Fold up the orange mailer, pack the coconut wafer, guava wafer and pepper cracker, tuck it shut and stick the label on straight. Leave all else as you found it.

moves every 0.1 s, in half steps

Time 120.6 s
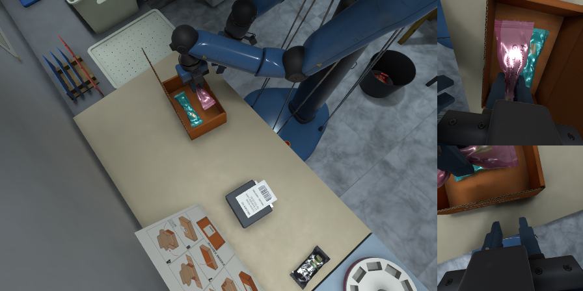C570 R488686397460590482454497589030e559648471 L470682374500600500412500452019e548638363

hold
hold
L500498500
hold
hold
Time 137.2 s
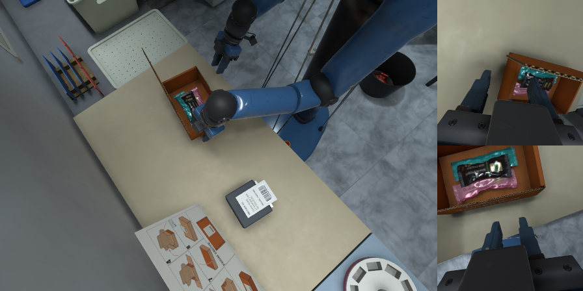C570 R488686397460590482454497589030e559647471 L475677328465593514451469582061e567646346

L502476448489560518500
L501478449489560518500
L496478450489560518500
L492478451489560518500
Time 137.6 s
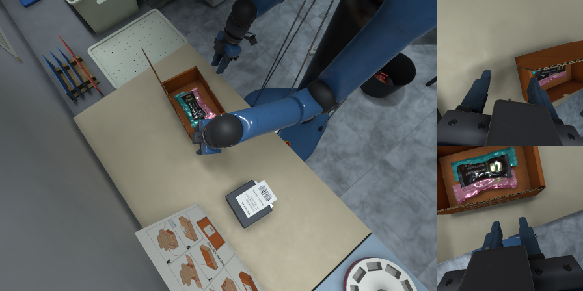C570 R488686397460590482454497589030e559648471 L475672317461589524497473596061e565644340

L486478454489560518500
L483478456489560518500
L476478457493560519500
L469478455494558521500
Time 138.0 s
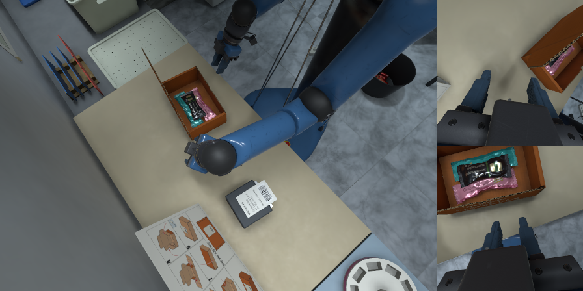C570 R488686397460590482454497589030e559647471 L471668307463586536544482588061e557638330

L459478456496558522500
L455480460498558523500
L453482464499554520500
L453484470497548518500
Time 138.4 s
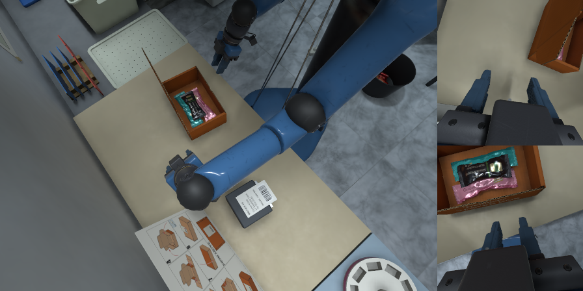C570 R488686397460590482454497589030e559647471 L461663298468580550579494561061e543624317

L463488479499536514500
L484494490498518507500
hold
hold
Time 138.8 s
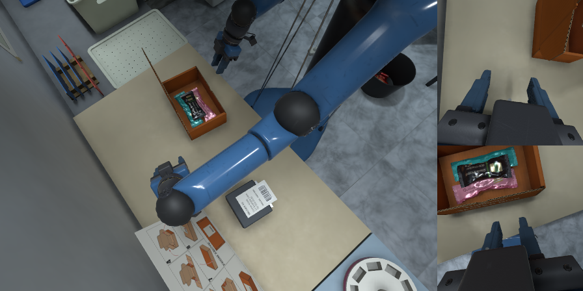C570 R488686397460590482454497589030e559648471 L456662295472579555589500546061e537614312

L501500502500498500500
hold
B497499500
B489493502
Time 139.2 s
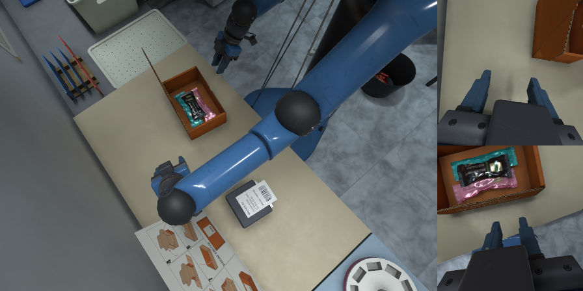C570 R488686397460590482454497589030e559647471 L457662295471579555588500547061e537615312

B478485503
B469479504
B464476505
B464475505
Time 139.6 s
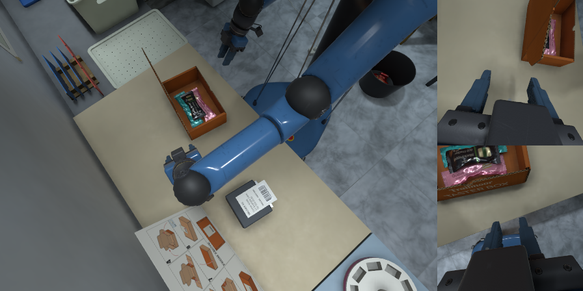C570 R496686409460590482453497588030e565648484 L465662307471579554588500548061e545614325

B469479504
B480486503
B492495502
hold
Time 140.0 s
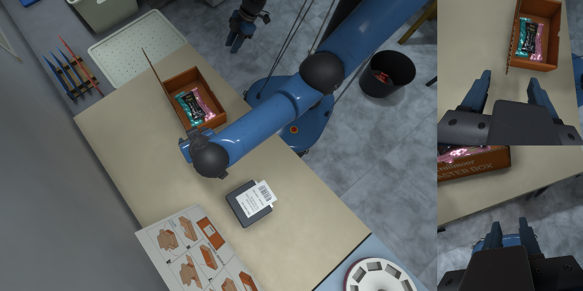C570 R502685420460590481452498588030e570647494 L472661318470579553587500549061e552615335

hold
hold
L502494506
hold
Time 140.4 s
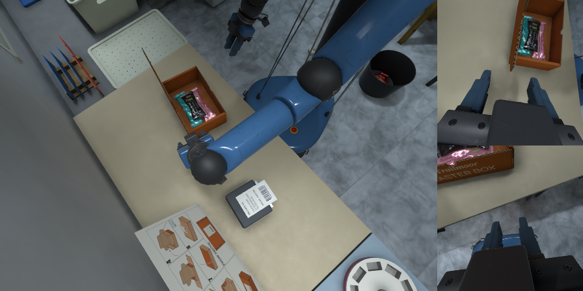C570 R501686418460590481452497588030e570648493 L471662315470579554587500549061e552615334

hold
hold
hold
hold
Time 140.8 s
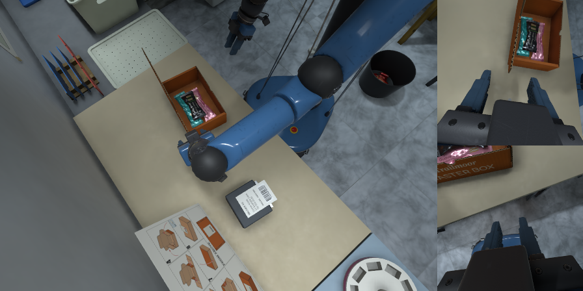C570 R501686418460590481452497588030e570647494 L472662316470579554587500549061e552615334

R463474500497476497510 L501496502500500500478
R423448500495452494500 L504490505
R404444499493444495500
R398454496493442498500
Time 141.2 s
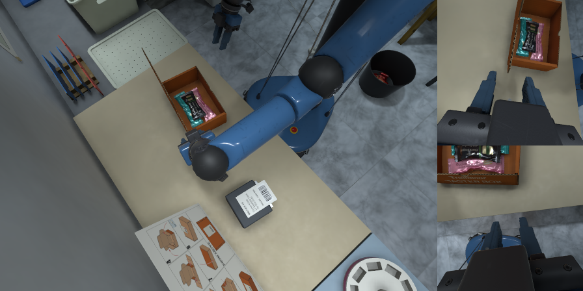C570 R488677418470590468429502571038e566650481 L472661316470579554587500549040e552615334

R396468493492440499500
R393478492490440501500
R391484491490442504500
R393486490488442505500
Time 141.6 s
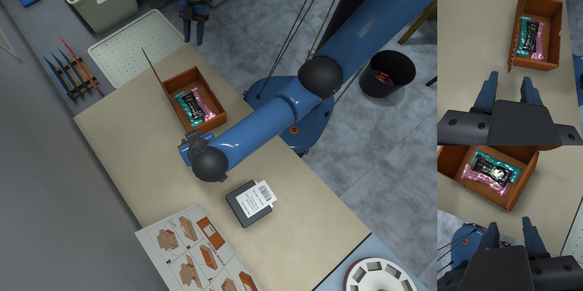C570 R464672416489587452405506532040e541649469 L472661316470579554587500549039e552615334

R395484485488442505500
R395480480490444504500
R404478475490446504500
R413476473491450502500
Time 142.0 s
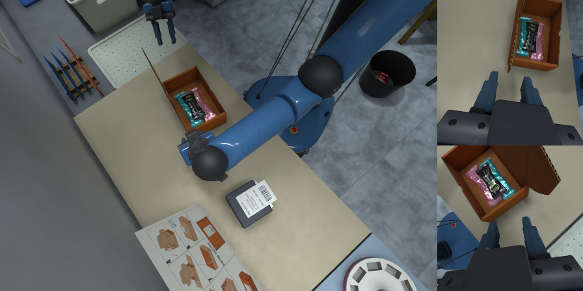C570 R441668412510582444401504488040e511638463 L472661316470579554587500549039e552615334

R427476474493458504500
R443476478495466504500 L503498500
R455480478497470503500
R458480479495472504500
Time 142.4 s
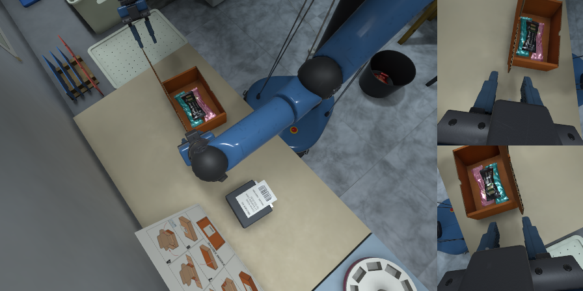C570 R427663407526580445408502460040e490620458 L472661316470579554587500549039e552615334

R464484483497478503500
R482492492498490501500
R496498498
hold
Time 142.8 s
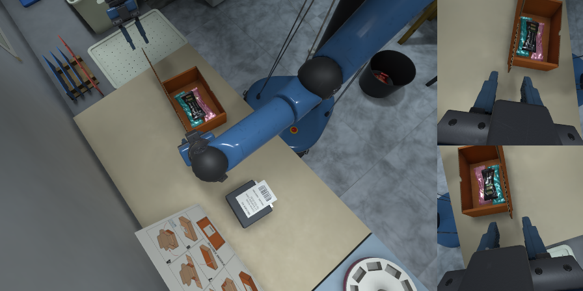C570 R422661405530579446413500451040e482610456 L472661316470579554587500549039e552615334

hold
hold
R511528482 L490526519
R522554465500500500467 L482552537498500501467
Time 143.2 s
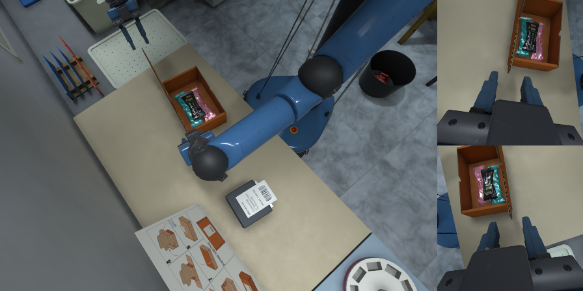C570 R423663404530579446413500451040e483610455 L471663318470579554587500549039e552616335

R522554465 L482554537
R515538474500500500460 L485538526500498500460
R509518486 L492520515
R505504496
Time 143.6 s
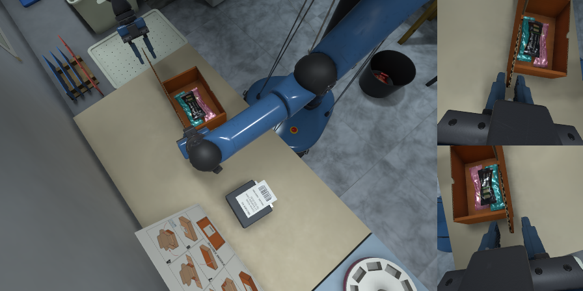C570 R426672398530579446413500451030e484612452 L468672324470579554587500549011e551617338

hold
hold
hold
R500500500500502500500
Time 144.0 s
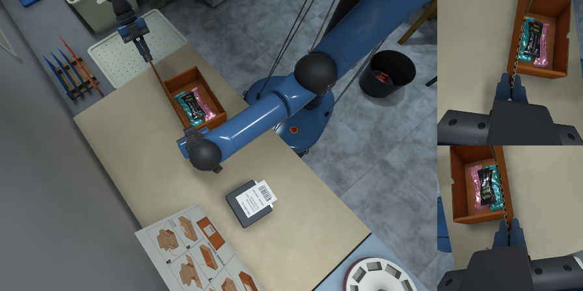C570 R427672398530579446413500451006e484612452 L468672324470579553587500549006e551617339

R505500503498514501500 L507500505500486503500
R515500508498528504500 L514500509498472504500
R522500510497534505500 L520500514498468507500
R526502509495538504500 L522500516498462507500
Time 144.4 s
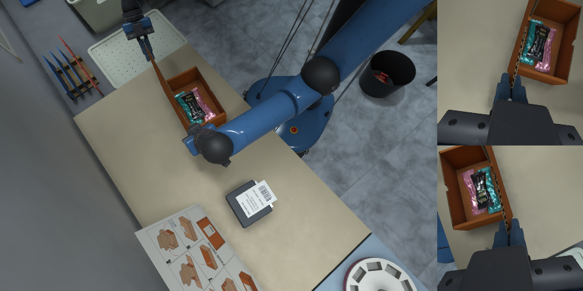C570 R429672399518579441406497467006e495625456 L470672325459579546578503563006e559628345

R531502508494548505500 L524502522499450508500
R536504505492558507500 L522504529499442508500
R541506502490562506500 L522504534499440511500
R541506496488560505500 L519506537501440513500
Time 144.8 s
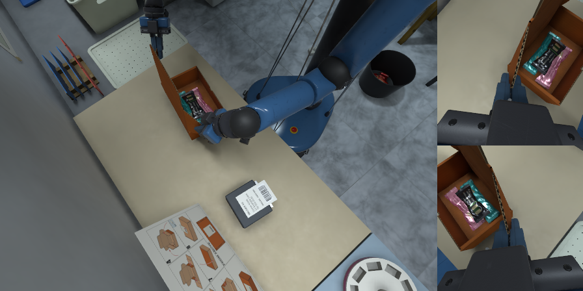C570 R436673401489576436401492508006e518642462 L475673330439576524545508589006e577643359

R539508493488560505500 L514506538503438513500
R536508490487562503500 L510508536503438513500
R534510487487562503500 L506508534503440513500
R532510485487560503500 L503510534503440513500
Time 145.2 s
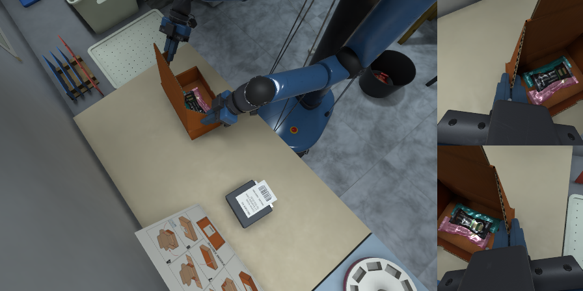C570 R444674399457569442416492553006e540649466 L479674338428569494499508600006e593649373

R530512482484560503500 L498510534505440515500
R527510479483560502500 L495510534506440513500
R523510478484558500500 L491508532507442515500
R521512479483552504500 L491510529506448519500
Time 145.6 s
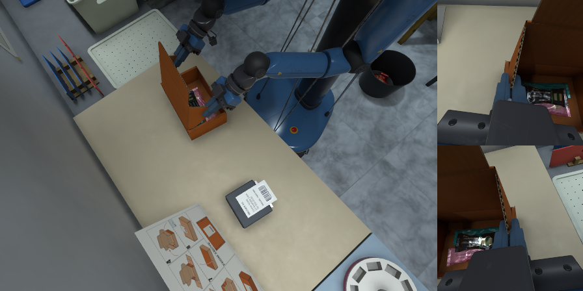C570 R450676395433562459448499585006e550651469 L478676345430562464454501589006e597650378

R519520489478538517500 L500520524497462527500
R520528499477520528500 L510526518488480535500
R518530506479506531500 L515528511483494533500
R514528507484498530500 L514528507482502529500
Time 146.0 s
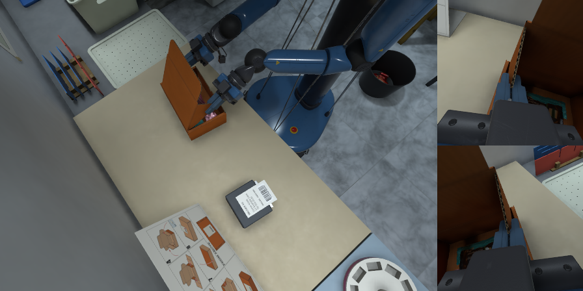C570 R454680395416542464464507593006e557651474 L480680349426542447440493579006e603651380

R511528506487494527500 L512526505481506524500
R508524506493494522500 L508522503484508519500
R504518505496494517500 L506518500488506513500
R502516506497494515500 L504516499488506510500
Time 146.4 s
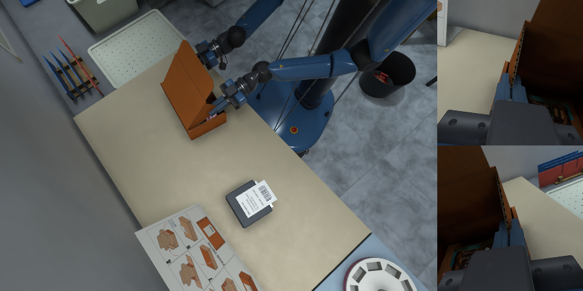C570 R455685396412524458458506591006e559651477 L482685349418523447444494583006e607651380

R502516506497494515500 L506516498489506509500
R502516506497494515500 L506516498489506509500
R503514503498494513520 L504514499491504508500
L503508500495502504500
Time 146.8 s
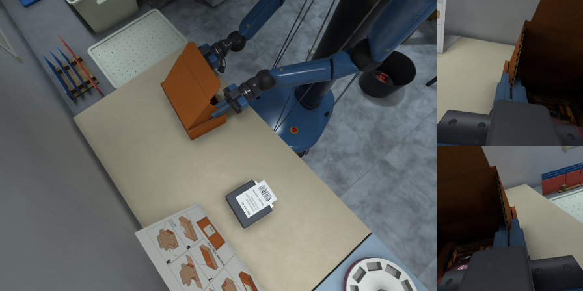C570 R456688397412513454454503589006e559651477 L483688349415513449449497586006e607651380

hold
R500500500500500500500
hold
hold
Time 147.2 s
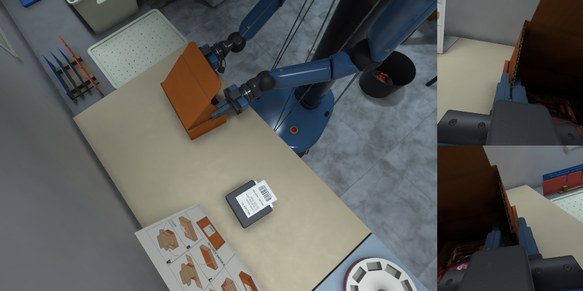C570 R456688397412512453453502588026e559651477 L483688349415512449449497586006e607651380

R504498505502500499500
R516492518508498493500
R528486529512496492500
R533482532512496492500
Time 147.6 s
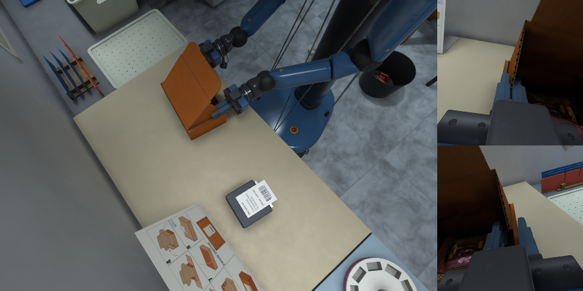C570 R459687401414518453452500588026e564650481 L483688349415512449449497586006e607651380

R532482531513496491500
R518484527515496493500
R504484520516496494500
R495482515516496494500
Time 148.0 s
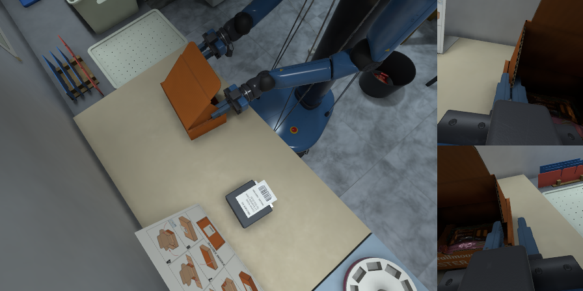C570 R464683406416528453450494586026e570649487 L483688349415513449449497586006e607651380

R495484515516496494500
R493484517517496496500
R493484517517494496500
R495484515518494493500
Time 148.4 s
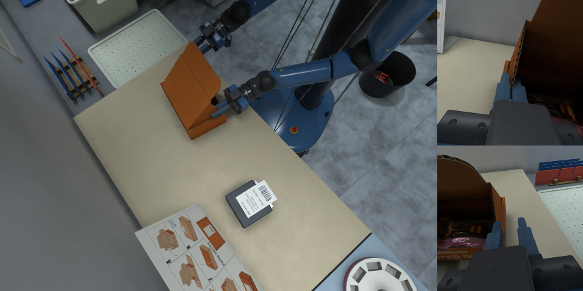C570 R462679410419537454446485583026e572648486 L483688349415512449449497586006e607651380

R492478515522492492534
R488464513533484492500
R486452512543476489500
R485444505550468488500
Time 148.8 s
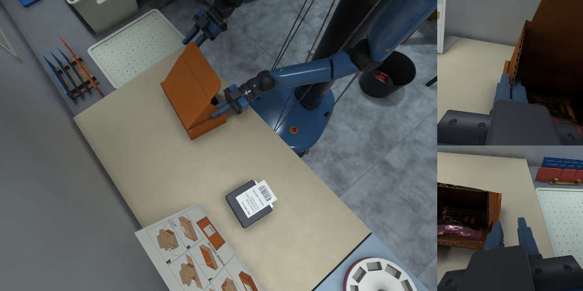C570 R460672413428553456435471571032e569649482 L483688349415512449449497586006e607651380

R483440496553464488500
R484440490553462488500
R484440488553462488500
R489444481555462487500
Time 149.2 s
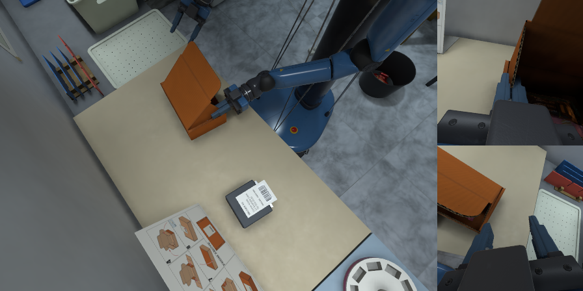C570 R457659412445575464417456534060e550651470 L483688349415512449449497586006e607651380

R495450473553460488500
R502456453547456491500
R509460431539448493500
R521470411534444494500
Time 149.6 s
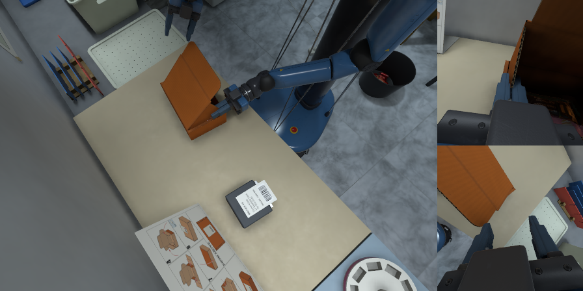C570 R457649401462589477410458487060e530645454 L483688349415512449449497586006e607651380

R531482402533446495503
R540496397524462497500
R549508394511480498500
R557516395
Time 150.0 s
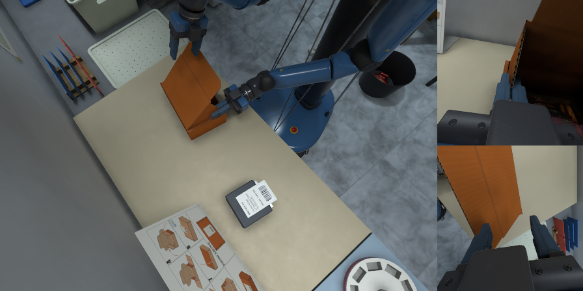C570 R466648379470594484418466454063e526638438 L483688349415512449449497586006e607651380

R558520402
R538514438498500501500
R513506478
hold
